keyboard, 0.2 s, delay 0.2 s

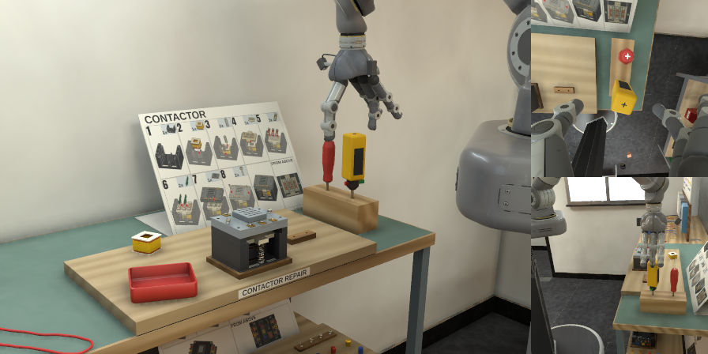R 203 225 1337, 5 100 4, 77 -7 63, 119, tips 0 -74 176, 30 124 157, 0 68 178, -30 124 157. Base. Camera 1321, 0 25 97, 100 -1 0

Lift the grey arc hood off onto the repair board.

> a15 r9 s18 q6 x11 thumb 0 0 -1 index 0 1 0 middle 0 -1 0 ring 0 0 -1
